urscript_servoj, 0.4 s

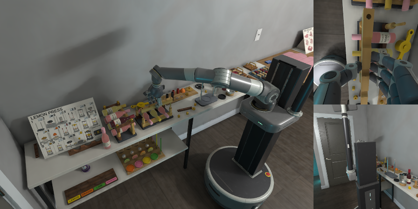R joints 11 62 -56 61 19 86 8, 621 -456 995, -1 -13 -99, -1 -99 13, 14, tips 0 -20 175, 30 18 177, 0 18 178, -30 18 178. Torso joints 776. Base. Camera 1191 565 1906, -39 -68 -62, -86 50 -1
servoj([0.1951, 1.0798, -0.9776, 1.0685, 0.3275, 1.4967, 0.1340])
rq_move(231)
set_thumb([0.000, -0.020, 0.175])
set_index([0.030, 0.018, 0.177])
set_middle([0.000, 0.018, 0.178])
set_ring([-0.030, 0.018, 0.178])
set_torso([0.776])
set_base([0.000, 0.000, 0.0000])

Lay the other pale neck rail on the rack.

servoj([0.1904, 1.0872, -0.9714, 1.0846, 0.3406, 1.4731, 0.1392])
rq_move(255)
set_thumb([0.000, 0.000, 0.167])
set_index([0.030, 0.008, 0.174])
set_middle([0.000, 0.008, 0.174])
set_ring([-0.030, 0.008, 0.174])
set_base([0.000, 0.000, -0.0001])
